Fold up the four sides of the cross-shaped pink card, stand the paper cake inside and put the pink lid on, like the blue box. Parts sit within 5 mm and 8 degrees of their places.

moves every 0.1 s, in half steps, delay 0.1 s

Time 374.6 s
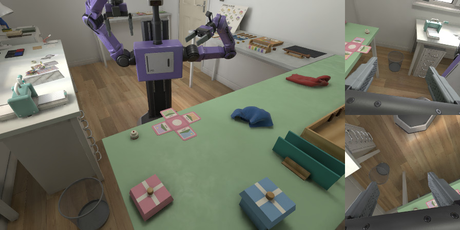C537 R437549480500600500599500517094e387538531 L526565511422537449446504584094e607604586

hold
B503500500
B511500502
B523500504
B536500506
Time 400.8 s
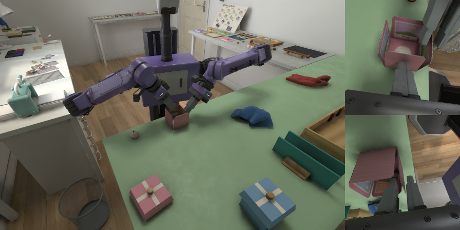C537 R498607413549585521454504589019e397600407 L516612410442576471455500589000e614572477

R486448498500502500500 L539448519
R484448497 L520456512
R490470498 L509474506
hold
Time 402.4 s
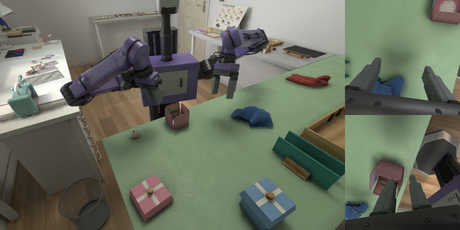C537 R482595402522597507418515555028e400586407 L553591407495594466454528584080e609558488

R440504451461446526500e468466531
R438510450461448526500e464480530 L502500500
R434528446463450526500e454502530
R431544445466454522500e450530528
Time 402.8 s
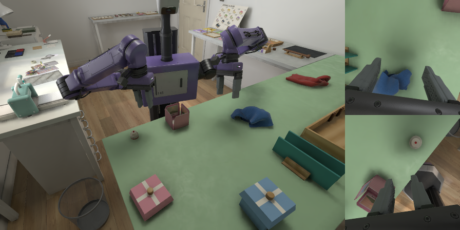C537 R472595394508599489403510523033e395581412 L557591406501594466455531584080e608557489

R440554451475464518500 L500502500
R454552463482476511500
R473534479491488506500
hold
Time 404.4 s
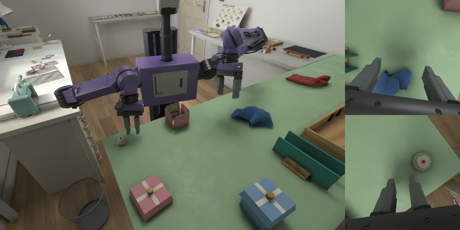C537 R459618380500596472400500498027e384596417 L557591406502594466455531584080e608557489

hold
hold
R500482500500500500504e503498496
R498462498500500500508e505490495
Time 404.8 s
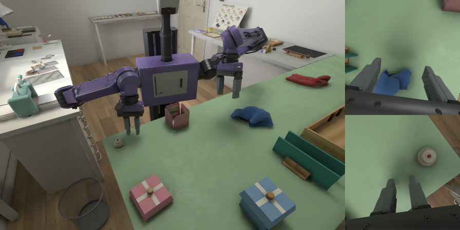C537 R459619380500596472400500498029e384597417 L557591406502594466455531584080e608557489

R482446489
R462446475
R438462461
R427484451
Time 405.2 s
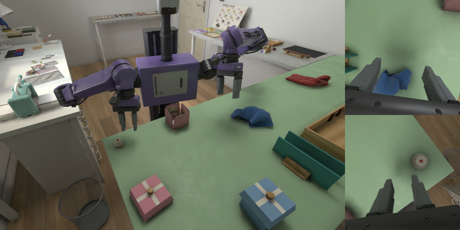C537 R456610378500596472400500498035e384594417 L557591406502594466455531584080e608557489

R439522453
R461550459500500500495
R483556473
R493542483498500500492
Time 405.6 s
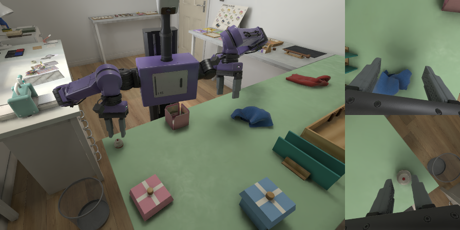C537 R446614370501596473400500498035e380597421 L557591406502594466455531584080e608557489

R499524492
R501514496
Re500510498
hold
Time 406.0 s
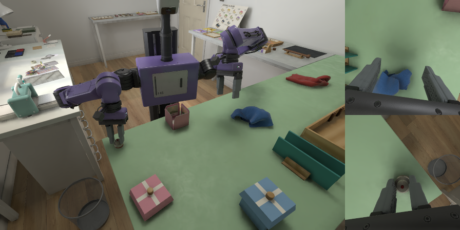C537 R446619368501596472400500498027e379600422 L557591406502594466455531584080e608557489

hold
hold
hold
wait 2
R500500500500500500497
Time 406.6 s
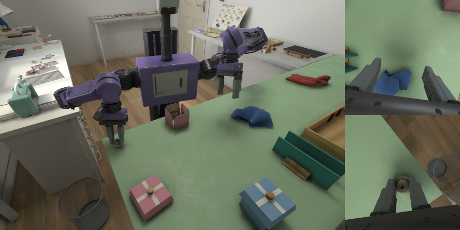C537 R446619368501596472400500498027e379601422 L557591406502594466455531584080e608557489

hold
R500500500500500500497
hold
R500500500500500500497
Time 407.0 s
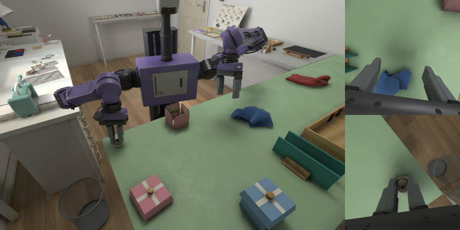C537 R446619368501596472400500498021e379601422 L557591406502594466455531584080e608557489

hold
R500484500
R500460500
R500434500
R500422500
R500432500
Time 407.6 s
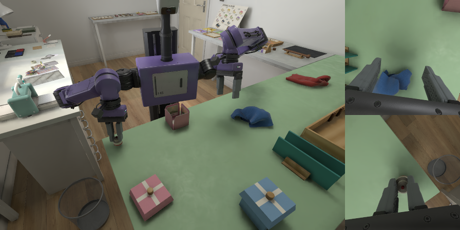C537 R446614368501596472400500497021e380598421 L557591406502594466455531584080e608557489

R500458500
hold
hold
hold
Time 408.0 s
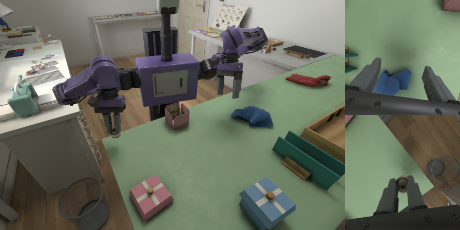C537 R446605368501596472400500498021e382594419 L557591406502594466455531584080e608557489

R513480508500496500500
R529456517500492500500
R555430532500488500500e531438485
R577418544500484500500e541416487
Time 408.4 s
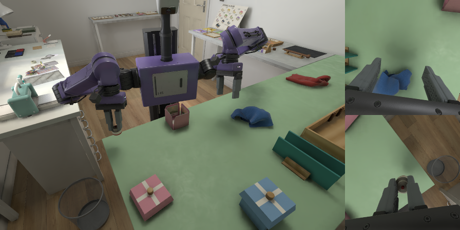C537 R449601370502596472400500495021e383592418 L557591406502594466455531584080e608557489

R599430558500478500500e552418483
R616452569500474500500e561436474
R627478575500472500500e569456467
R630492578500470500500e578466463
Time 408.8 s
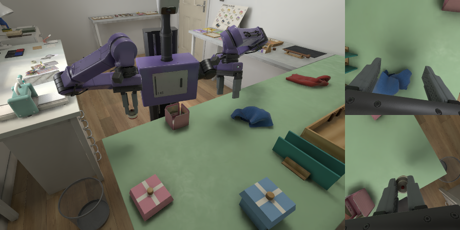C537 R465590380505596472402500482021e391579415 L557591406502594466455532584080e608557489

R632500578500470500500e588470463
R634502579500470498500e594474464
R633508576500470498500e599480467
R625516573502472498500e599490469
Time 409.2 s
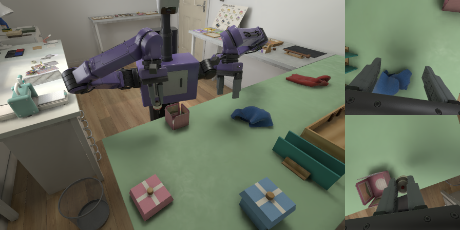C537 R488590393509596473406499466021e405573409 L557591406502594466455531584080e608557489

R599530558502478498500
R570540541
R537534523500494498500
hold
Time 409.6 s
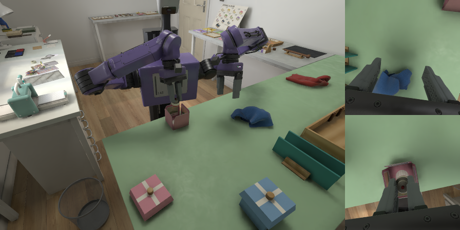C537 R504594402512596475411500455021e420572405 L557591406502594466455531584080e608557489

hold
hold
hold
R500516498
R498534498
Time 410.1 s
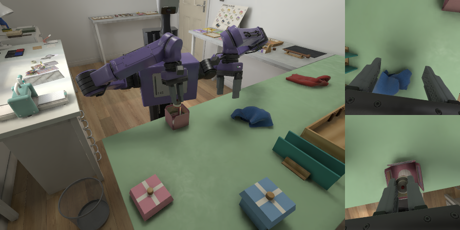C537 R505596403513596475411500454021e421573404 L557591406502594466455531584080e608557489

R498558498
R498574500e493550484
R498586500e493560483
R500588500e495562483
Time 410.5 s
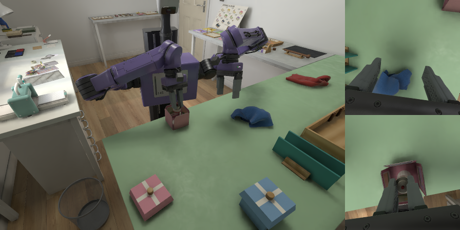C537 R505604403513596475411500454021e420578402 L557591406502594466455531584080e608557489

R500570500e494546489
R500548502e497532493
R500526500e499522496
R500514500500500500507e500512498
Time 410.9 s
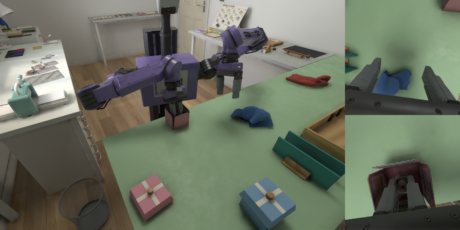C537 R505617403513596475411500454021e419587400 L557591406502594466455531584080e608557489

hold
R500502500
hold
hold
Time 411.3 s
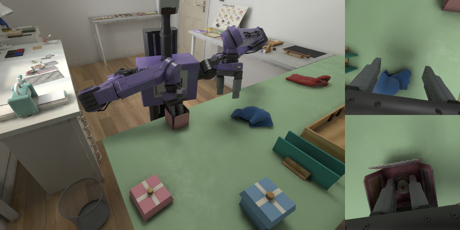C537 R505618403513596475411500454028e419589400 L557591406502594466455531584080e608557489

hold
R500466500
R500430500
R500400500e507434516
R500396500e509436518
